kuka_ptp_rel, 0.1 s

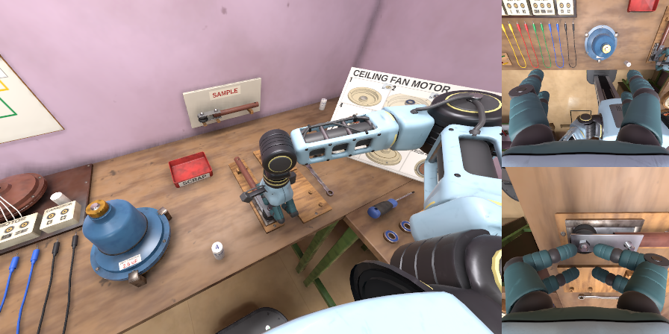R joints 103 62 -112 132 86 -83 69, 353 -217 41, -1 -9 -100, 100 1 -1, 18, tips 19 -17 109, 19 17 109, -19 16 109, -19 -16 109. L joints 161 30 -130 69 -38 115 -61, 412 240 459, 0 0 -100, 0 -100 0, 112, tips 19 66 131, 19 -66 131, -19 -66 131, -19 66 131. Torso joints 615. Base. Head -25 47. Camera 125 -34 515, 62 -29 -73, -42 -91 0

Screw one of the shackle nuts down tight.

R: PTP_REL {A1 -0.19, A2 -0.03, A3 -0.27, A4 0.11, A5 -1.24, A6 1.21, A7 -12.36}
L: PTP_REL {A1 0.08, A2 0.31, A3 -0.07, A4 0.69, A5 -0.04, A6 -0.38, A7 0.21}
SET_torso({t1 2.3})
